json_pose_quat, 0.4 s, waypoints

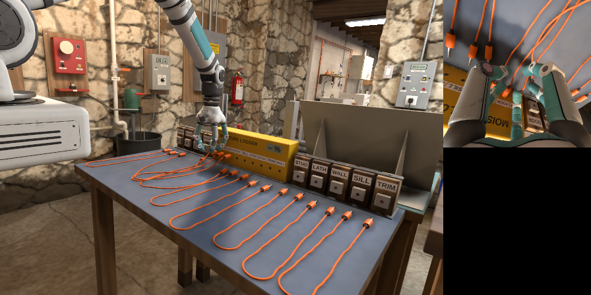R 670 136 840, 0 0 -100, 45 89 0, 44, tips 0 -30 147, 28 -9 146, 18 24 147, -18 24 147, -29 -10 147. Base. Camera 4 -519 1074, 72 65 -24, 68 -74 6
{"arm": {"position": [0.670, 0.136, 0.840], "rotation": [0.001, -0.229, -0.973, -0.002], "gripper": 0.044, "thumb": [0.000, -0.030, 0.147], "index": [0.028, -0.009, 0.146], "middle": [0.018, 0.024, 0.147], "ring": [-0.018, 0.024, 0.147], "little": [-0.029, -0.010, 0.147]}, "base": [0.000, 0.000, 0.000]}

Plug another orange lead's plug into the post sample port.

{"arm": {"position": [0.669, 0.060, 0.837], "rotation": [0.002, -0.238, -0.971, -0.001], "index": [0.029, -0.010, 0.146], "little": [-0.029, -0.010, 0.146]}}
